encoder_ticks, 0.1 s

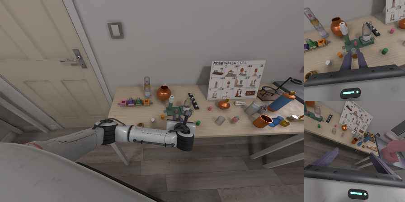R joints -26 34 76 132 -101 87 -43, 335 -514 1056, 83 1 -55, 28 -87 41, 128. L joints 43 7 -80 93 -10 -92 -93, 539 5 826, 80 15 -59, 18 -98 0, 21. Torso joints 371. Base. Head 20 46. Camera 146 27 1341, 66 23 -71, 33 -94 0
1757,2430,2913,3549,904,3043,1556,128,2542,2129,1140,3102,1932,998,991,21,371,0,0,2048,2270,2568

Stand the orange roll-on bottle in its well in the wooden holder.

1757,2430,2913,3549,905,3043,1556,128,2555,2199,1173,3145,1959,1008,976,0,370,0,0,2048,2270,2568
